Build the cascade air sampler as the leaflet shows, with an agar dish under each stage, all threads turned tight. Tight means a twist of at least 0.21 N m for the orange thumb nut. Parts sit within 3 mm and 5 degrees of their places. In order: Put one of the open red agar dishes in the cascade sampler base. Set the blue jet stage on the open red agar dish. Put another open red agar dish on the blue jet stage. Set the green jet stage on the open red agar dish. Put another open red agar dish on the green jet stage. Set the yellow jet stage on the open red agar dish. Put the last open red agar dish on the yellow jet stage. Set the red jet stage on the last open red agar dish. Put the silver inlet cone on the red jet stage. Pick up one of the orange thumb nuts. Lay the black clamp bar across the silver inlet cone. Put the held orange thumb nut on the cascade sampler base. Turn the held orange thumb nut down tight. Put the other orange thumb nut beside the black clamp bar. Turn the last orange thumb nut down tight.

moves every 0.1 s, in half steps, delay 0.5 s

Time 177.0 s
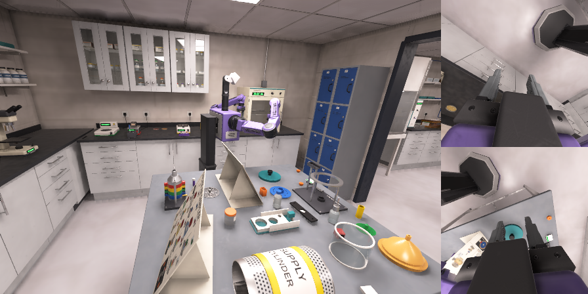C518 R615585632500600500600500505044e592570563 L564585781500600500426500432058e492565804

B561499489
L504502501 B565499490
B569499491
B572499489
B575499488
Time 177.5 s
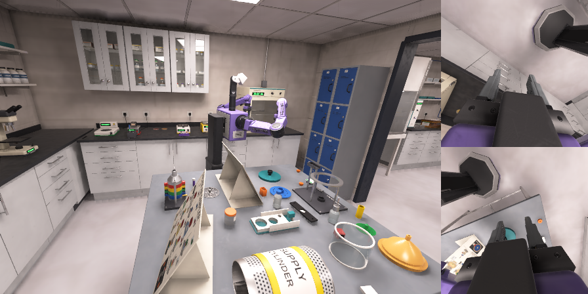C518 R634585638500600500600500502044e611570569 L586585788500600500425500434058e517565812

B576499488
B577499488
B577499488
B576499488
B574499488
